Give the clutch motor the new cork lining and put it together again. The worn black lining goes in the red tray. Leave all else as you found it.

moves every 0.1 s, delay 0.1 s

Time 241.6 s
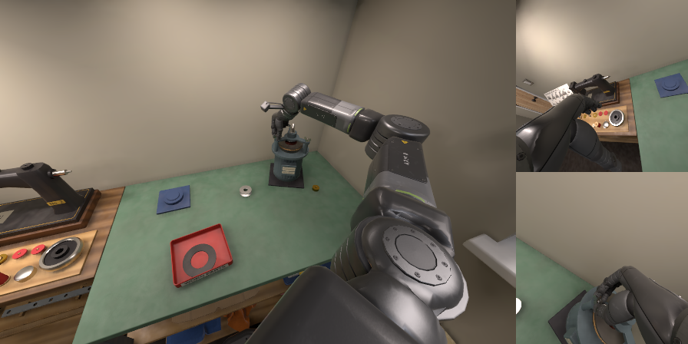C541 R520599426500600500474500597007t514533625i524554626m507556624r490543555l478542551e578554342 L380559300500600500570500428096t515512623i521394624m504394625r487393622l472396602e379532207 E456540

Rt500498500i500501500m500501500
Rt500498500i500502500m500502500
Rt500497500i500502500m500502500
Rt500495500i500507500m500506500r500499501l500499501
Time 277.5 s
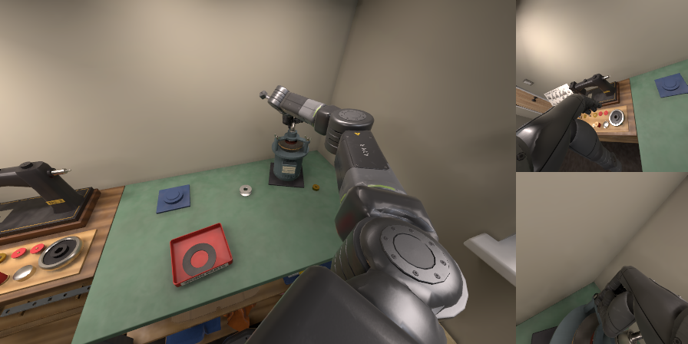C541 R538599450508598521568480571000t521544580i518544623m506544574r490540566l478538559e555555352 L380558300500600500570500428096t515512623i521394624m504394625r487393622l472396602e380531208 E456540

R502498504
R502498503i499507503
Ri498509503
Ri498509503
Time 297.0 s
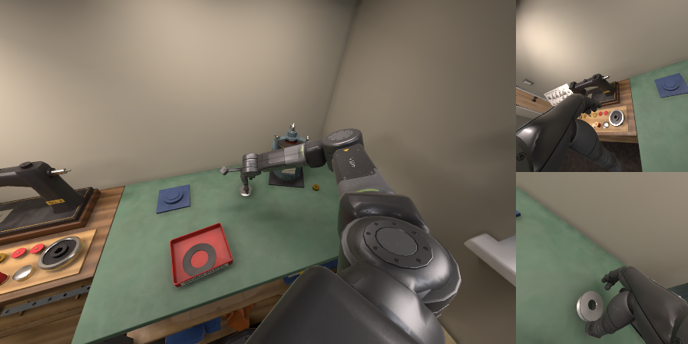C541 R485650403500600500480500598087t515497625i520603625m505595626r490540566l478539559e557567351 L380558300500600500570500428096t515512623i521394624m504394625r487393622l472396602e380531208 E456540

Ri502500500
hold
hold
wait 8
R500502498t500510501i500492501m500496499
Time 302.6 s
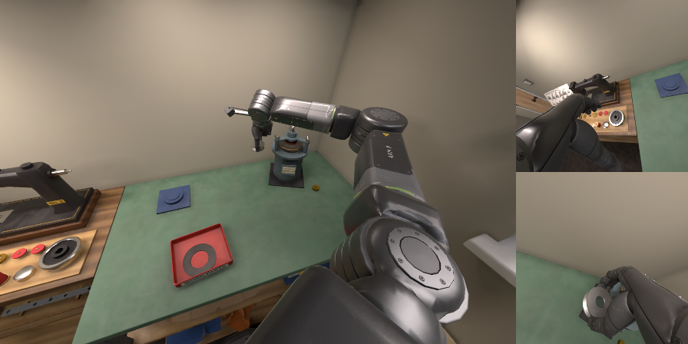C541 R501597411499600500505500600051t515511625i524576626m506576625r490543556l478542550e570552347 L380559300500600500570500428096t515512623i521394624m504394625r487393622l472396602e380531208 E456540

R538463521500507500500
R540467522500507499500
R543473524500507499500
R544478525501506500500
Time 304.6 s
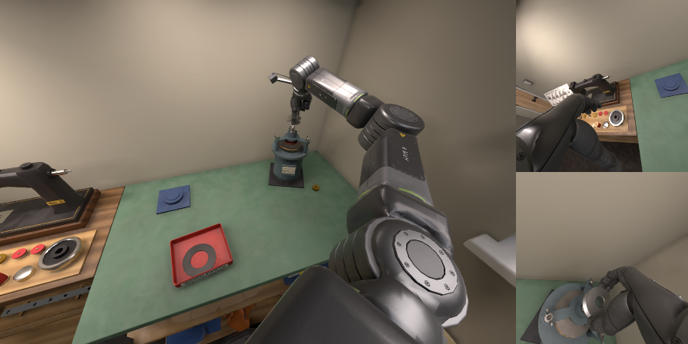C541 R538582434500600500526500597051t516511625i524576626m506576625r490543556l478542550e574550344 L380558300500600500570500428096t515512623i521394624m504394625r487393622l472396602e379531207 E456540

R500504498
R500503498
R500503498t500519497
R499504498
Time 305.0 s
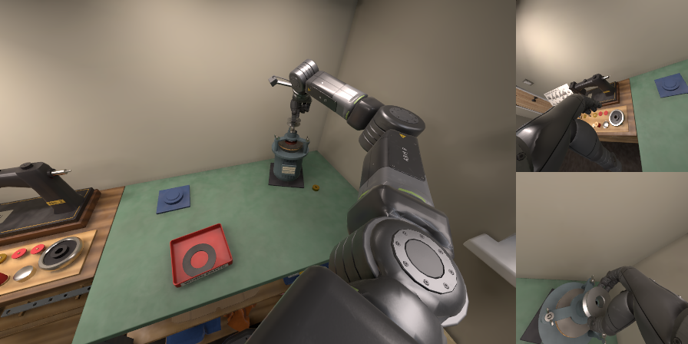C541 R539585434500600500526500597051t516511625i524576626m506576625r490543556l478542550e575551344 L380558300500600500570500428096t515512623i521394624m504394625r487393622l472396602e379531207 E456540

R500504498
R500504499
R500504499
R500504498
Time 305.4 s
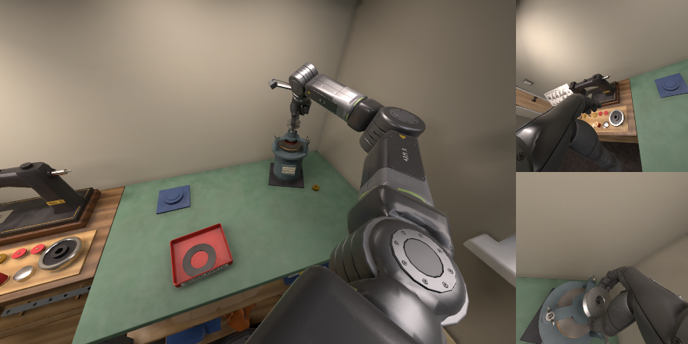C541 R538587434500600500526500597051t516511624i524576626m506576625r490543556l478542550e575551344 L380558300500600500570500428096t515512623i521394624m504394625r487393622l472396602e379531207 E456540

R500503498
R500503498t499519498
R500504499
R500504498
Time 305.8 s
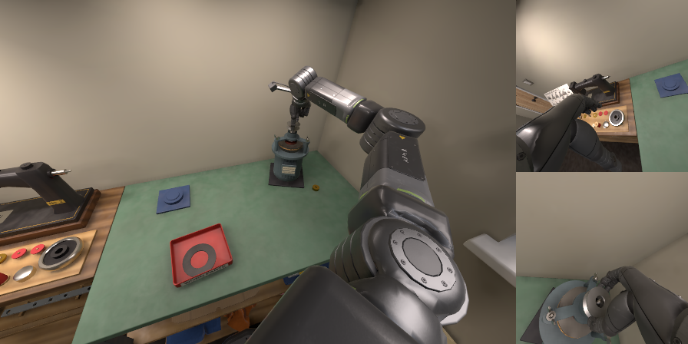C541 R538589434500600500526500597051t516511624i524576626m506576625r490543556l478542550e575552344 L380558300500600500570500428096t515512623i521394624m504394625r487393622l472396602e379531207 E456540

R500504498
R500503498
R500504499
hold
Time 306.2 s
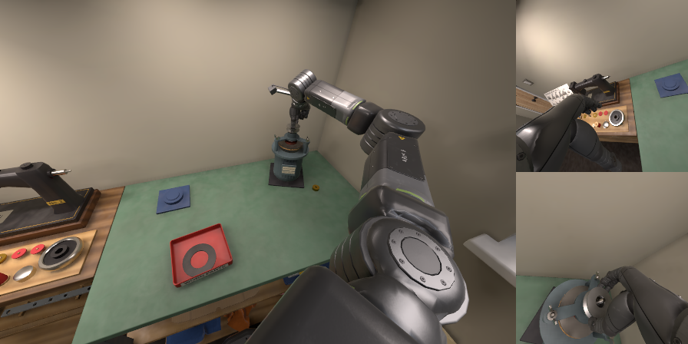C541 R538592434500600500526500597051t515510624i524576626m506576625r490543556l478542550e576552344 L380558300500600500570500428096t515512623i521394624m504394625r487393622l472396602e379531207 E456540

R500500498
R500499498
hold
Rt502519498i499492498m500489497
Rt501514499i499494499m500492498
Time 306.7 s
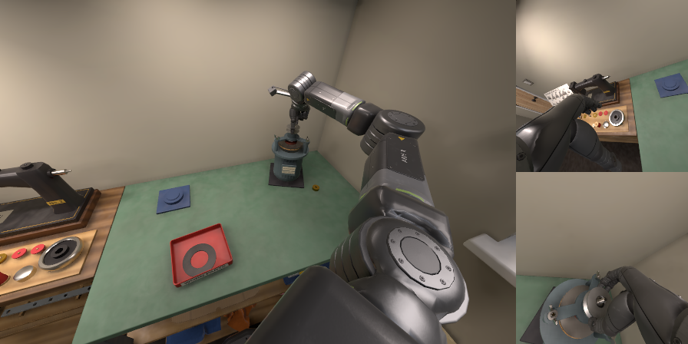C541 R538592434500600500526500597051t515510624i524576626m506576625r490543556l478542550e576552344 L380558300500600500570500428096t515512623i521394624m504394625r487393622l472396602e379531208 E456540

Rt500505500i500498500m500497500
Rt499500500i500501500m500501500
Rt500499500i500501500m500502500
Rt500499500i500502500m500502500
Rt500498500i500503500m500502500
R500496498t500495500i500507500m500507500r500499501l500499501
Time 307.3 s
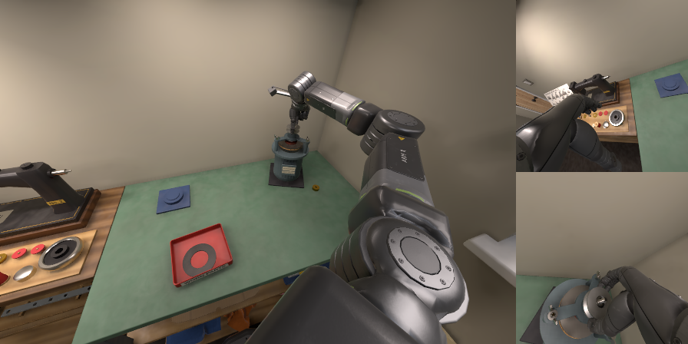C541 R538592434500600500526500597055t515508624i524578626m506578626r490543556l478542550e576552344 L380558300500600500570500428096t515512623i521394624m504394625r487393622l472396602e379531208 E456540

R500489498t500493500i500511500m500511500r500499502l501497503
R500481498t500496500r500498506l500499504
R503479496t501500500i500505500r500499504l501499503
R508482492t500502500i500501500r500497504l501500506
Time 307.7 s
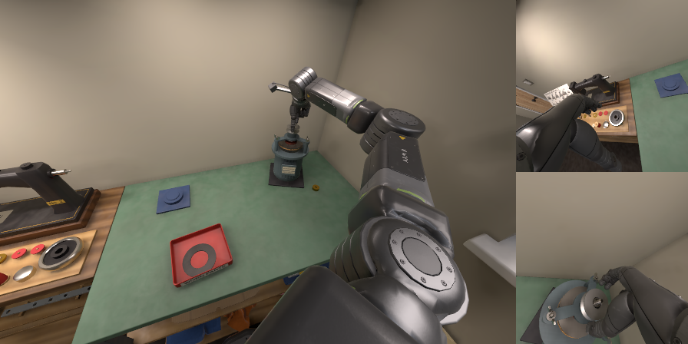C541 R539588434500600500526500597071t515502624i524589626m506588626r490541559l478540554e575552344 L380558300500600500570500428096t515512623i521394624m504394625r487393622l472396602e379531207 E456540

R517488485500501500500t500502500r500499505
R527494478500502500500
R535503472500503500500r500501503l500500502
R540513469500503500500
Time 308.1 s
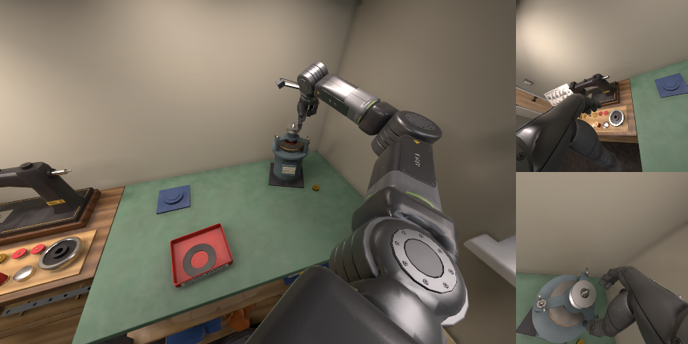C541 R546585428500600500528500596070t515504624i524589626m506589626r490540565l479540559e581552340 L380558300500600500570500428096t515512623i521394624m504394625r487393622l472396602e380531207 E456540

R538524469500503500500r500500501
R534532472e532513470
R528539476499502500500e525513473 Le500503502
R525545480499503500500e520511475
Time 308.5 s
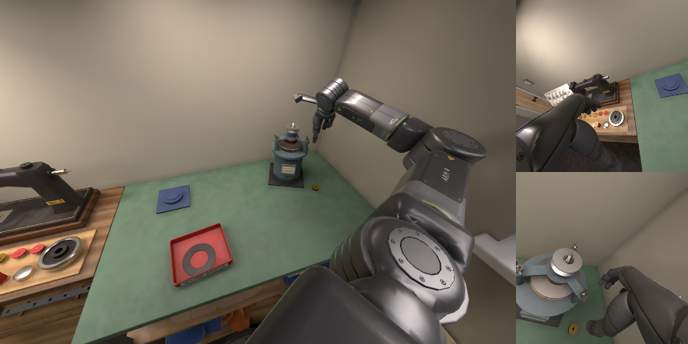C541 R561595417500600501531499595070t515504624i524589626m506589626r490540566l479539560e595555329 L380558300500600500570500428096t515512623i521394624m504394625r487393622l472396602e379531208 E456540

R519547484500503501500e515506481
R516551486500503500500e510503486
R513552488500503500500e506502492
R510552491500503500500
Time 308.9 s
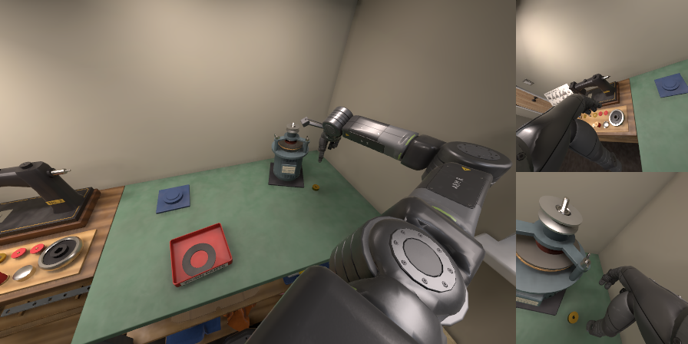C541 R568615411500600500535500594070t515504624i524589626m506589626r490540566l479539560e602559321 L380558300500600500570500428096t515512623i521394624m504394625r487393622l472396602e379532208 E456540

R508554493500503500500
R506553495500503500500
R503551496
R502547497500502500500
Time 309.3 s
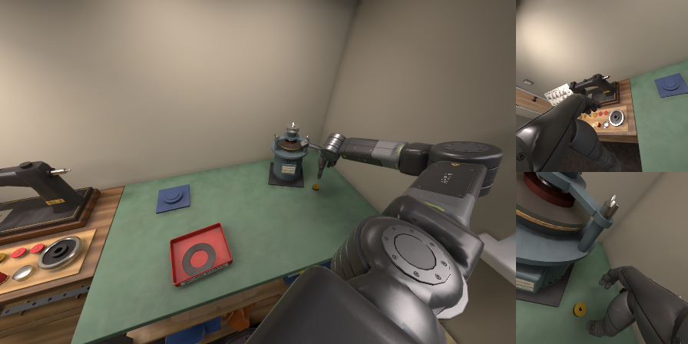C541 R572636409500600500539500592070t515504624i524589626m506589626r490540566l479539560e601558322 L380558300500600500570500428096t515512623i521394624m504394625r487393622l472396602e379531208 E456540

R501536498500502500500
R500525498
R500516499501501500500
R500512499
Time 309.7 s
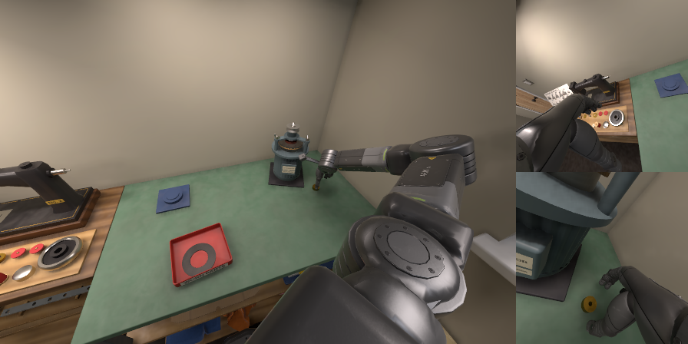C541 R572650408500600500541500591070t515504624i524589626m506589626r490540566l479539560e597558327 L380558300500600500570500428096t515512623i521394624m504394625r487393622l472396602e379531208 E456540

R500507499
R499502499
hold
hold
